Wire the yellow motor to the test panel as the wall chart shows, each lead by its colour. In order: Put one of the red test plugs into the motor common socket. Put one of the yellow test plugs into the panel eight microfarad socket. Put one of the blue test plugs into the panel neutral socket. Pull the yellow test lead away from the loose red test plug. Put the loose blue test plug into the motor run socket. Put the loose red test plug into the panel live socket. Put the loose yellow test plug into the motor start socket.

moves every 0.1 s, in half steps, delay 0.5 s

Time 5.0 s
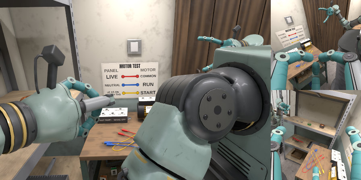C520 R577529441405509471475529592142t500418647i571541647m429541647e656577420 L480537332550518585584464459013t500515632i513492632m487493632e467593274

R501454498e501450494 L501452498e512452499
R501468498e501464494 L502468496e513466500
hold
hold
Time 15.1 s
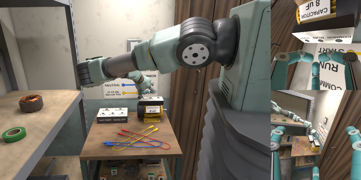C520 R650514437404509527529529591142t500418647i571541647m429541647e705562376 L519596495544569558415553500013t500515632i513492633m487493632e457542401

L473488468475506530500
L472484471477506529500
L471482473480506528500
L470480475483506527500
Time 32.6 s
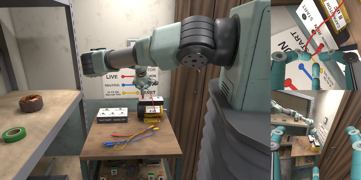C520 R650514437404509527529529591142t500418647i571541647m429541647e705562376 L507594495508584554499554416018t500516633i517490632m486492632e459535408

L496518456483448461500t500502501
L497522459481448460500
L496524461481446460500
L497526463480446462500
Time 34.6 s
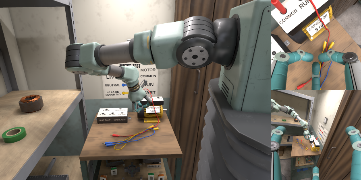C520 R650514437404509527529529591142t500418647i571541647m429541647e705562376 L505612466528591531596474490013t500515632i513493632m488493632e451529395

L509548485475456482500
L512552488480468486500
L514552493487478490500
L512538497
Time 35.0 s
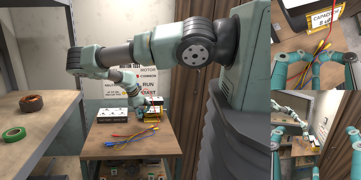C520 R650514437404509527529529591142t500418647i571541647m429541647e705562376 L506618463532591526591463519013t500515632i513493632m488493632e452531396

hold
hold
hold
hold
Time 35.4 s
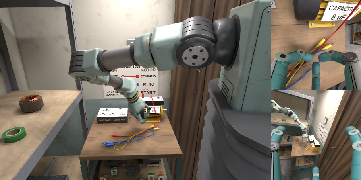C520 R650514437404509527529529591142t500418647i571541647m429541647e705562376 L507627461536591522579458544013t500515632i513493632m488493632e454536397

L504498495499504502500t500504500i504498500m496498500
L510496494496506503500t500513500i511494500m489493500
L513496491492510503500t500518503i517490505m482490505
L516496490490512502500t500518509i520488513m479488513
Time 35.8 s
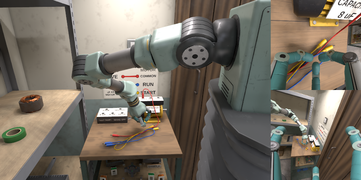C520 R650514437404509527529529591142t500418647i571541647m429541647e705562376 L508630461536591521578458547013t500515632i513493632m488493632e455538398

L518496491488516501500t500516512
L520498490488516503500i508495507
L521498488486518502500
L521500488486518502500
L522500486486520502500
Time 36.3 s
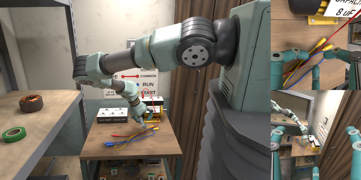C520 R650514437404509527529529591142t500418647i571541647m429541647e705562376 L510630460536592517580460545050t500533637i529483639m471483639e455539399

L524502487486520502500
L521504488485520504500
L521504488485518504500
L520506490488516503500
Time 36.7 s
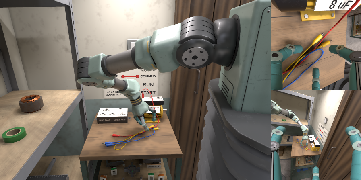C520 R650514437404509527529529591142t500418647i571541647m429541647e705562376 L513631458536593508584464540069t500542646i537478646m463478645e457541402

L519506489488514501500
L517506488490512502500
L514506489493510501500
L513506491
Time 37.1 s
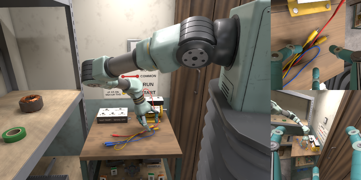C520 R650514437404509527529529591142t500418647i571541647m429541647e705562376 L516631456535594497589468534069t500543645i537478646m463478645e460544405

L512506493
hold
hold
hold
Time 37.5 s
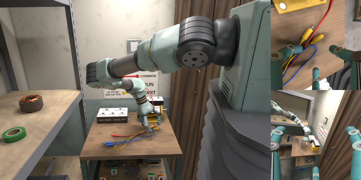C520 R650514437404509527529529591142t500418647i571541647m429541647e705562376 L518633454533594489591471529069t500543645i537478646m463478645e463546408

hold
hold
L501502498
L500506496
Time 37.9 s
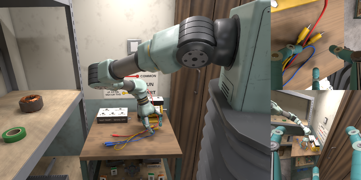C520 R650514437404509527529529591142t500418647i571541647m429541647e705562376 L520634454533594488592471528069t500543645i537478646m463478645e464547409

L501510494
L502510490
L503508484
L505506476
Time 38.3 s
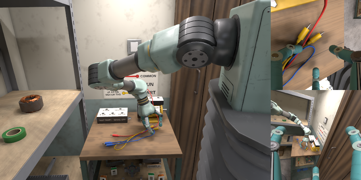C520 R650514437404509527529529591142t500418647i571541647m429541647e705562376 L520634454533594488592471528069t500543645i537478646m463478645e464547409

L509502462
L511502452
L511500443
L511500443i499497500
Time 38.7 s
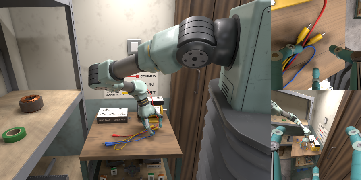C520 R650514437404509527529529591142t500418647i571541647m429541647e705562376 L520636453533594488592471528069t500543645i537479645m463478645e464548408

L507496457
L503490479
L499476497i499497501
L496466509t500497496i496501495m504502495
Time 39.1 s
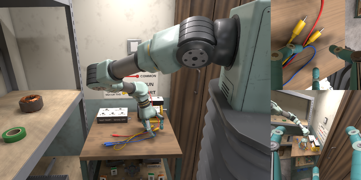C520 R650514437404509527529529591142t500418647i571541647m429541647e705562376 L521636448533594488592471528069t500543645i538480645m463478645e462547406

L491460518503498499500t500492492i489506487m511506487
L485464522504496500500t500489488i490507488
L482470525507492499500t500489491i491506493m509505493
L479478526508490497500i492505498m509505498
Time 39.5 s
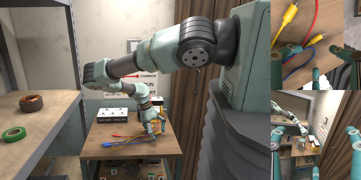C520 R650514437404509527529529591142t500418647i571541647m429541647e705562376 L522635443533594488592471528069t500543645i537479645m463478645e461546404

L478484527511490496500t500496499i489507500m511506500
L477488529512490497500t500497500i490506500m510506500
L477492529514488498500t500495500i495503500m505503500
L476496528514488498500t500493499i496502499m504503499
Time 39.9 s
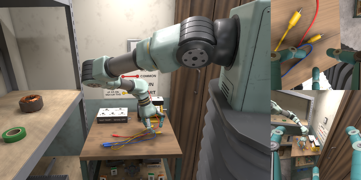C520 R650514437404509527529529591142t500418647i571541647m429541647e705562376 L520630446533594490591471529044t500531634i526485633m474485633e459543404

L476500527514488498500t500498500i498501499m501501499
L477502525514488498500t500495497i490506494m509505494
L479506526515486496500t500498500i499500500m501500500
L480508524515486496500t500495500i501499501
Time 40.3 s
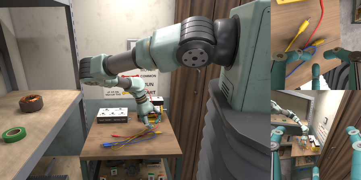C520 R650514437404509527529529591142t500418647i571541647m429541647e705562376 L517628451535593497589467532024t500525633i515491633m485491633e458541403

L483510523512488497500t500496502
L483512521512490497500t500496498i495503497m505503497
L485514517510492498500t500489493i485509488m515509488
L488514516510492498500t500499501i502499501m498499501
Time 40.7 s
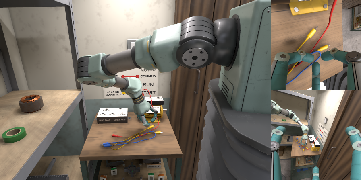C520 R650514437404509527529529591142t500418647i571541647m429541647e705562376 L514629456537593506586464535011t500519631i509495630m490494630e456540401

L491510509t500502503
hold
Lm497498502
hold
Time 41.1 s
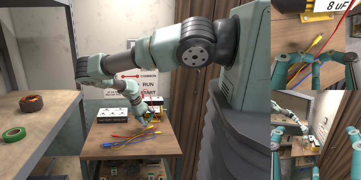C520 R650514437404509527529529591142t500418647i571541647m429541647e705562376 L511631460538591515583459538003t500513630i507496629m493496629e456540400

hold
L510514502
L517532506500498500500
L524548509
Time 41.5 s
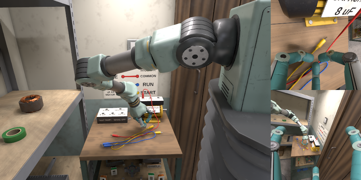C520 R650514437404509527529529591142t500418647i571541647m429541647e705562376 L510632461538591518582458539013t500515632i513493632m487492633e456541399

L526550510
L519542507
L513528501
L505516498
hold
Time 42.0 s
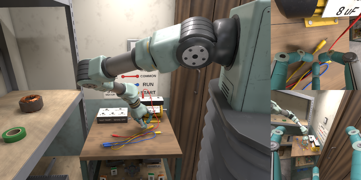C520 R650514437404509527529529591142t500418647i571541647m429541647e705562376 L512636462538591518582458539013t500515632i513492632m487492633e458544401

hold
Lt500496500i497502500m503502500
Lt500496501i496502501m504502501
Lt500496501i496502500
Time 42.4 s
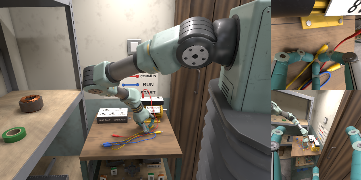C520 R650514437404509527529529591142t500418647i571541647m429541647e705562376 L514642463538591518582458540013t500514632i513492632m487493632e461549402

Lt500497501i495503500m504502500
L501502498t500497501i495503499m505503499
Lt500496501i495503500m505503500
Lt500496501i495503500m505503500
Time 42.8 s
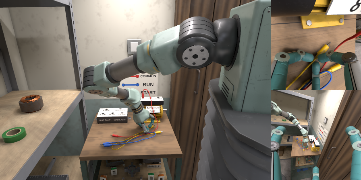C520 R650514437404509527529529591142t500418647i571541647m429541647e705562376 L514642463538591518582458540007t500511631i511494633m490494632e461549402

Lt500495500i494503499m506503499
Lt500494499i493504498m507504498
Lt500497499i496502497m504502497
Lt500492494i488507490m512507490
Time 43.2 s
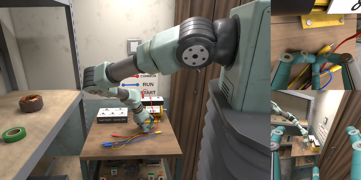C520 R650514437404509527529529591142t500418647i571541647m429541647e705562376 L514642463538591518582458540000t500507632i507496634m493496634e461549402

L503498499t500484486i478513478m522512478
L504492497t500477479i471517465m529517465
L504480497t500476476i469517461m531517461
L501466498
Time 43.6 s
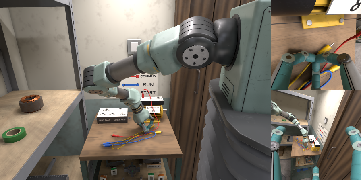C520 R650513437404509527529529591142t500418647i571541647m429541647e705562376 L514642463538591518582458540000t500506635i507496636m493496636e461549402

L501450498
L501440498
L501450498
L501468498
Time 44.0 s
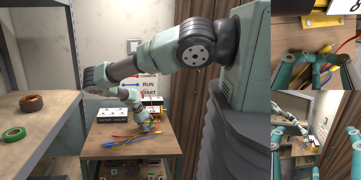C520 R650514437404509527529529591142t500418647i571541647m429541647e705562376 L514641463538591518582458540000t500505634i507498635m493498635e461549402

hold
hold
hold
hold
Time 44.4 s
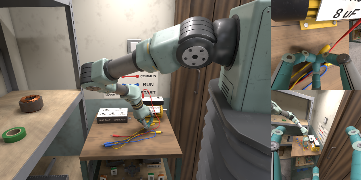C520 R650513437404509527529529591142t500418647i571541647m429541647e705562376 L514634463538591518582458539000t500505634i507498635m493498635e458544402

L498480499505504504500
L496462500512510512500
L489446504519518520500
L484438506525524527500
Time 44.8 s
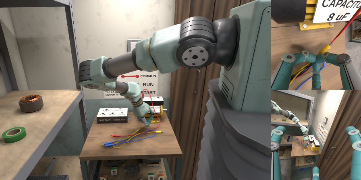C520 R650514437404509527529529591142t500418647i571541647m429541647e705562376 L514633463538591518582458540000t500505634i507498635m493498635e458544401

L475436510529530533500
L466434515530534539500
L458436518532536544500
L452438522533538547500
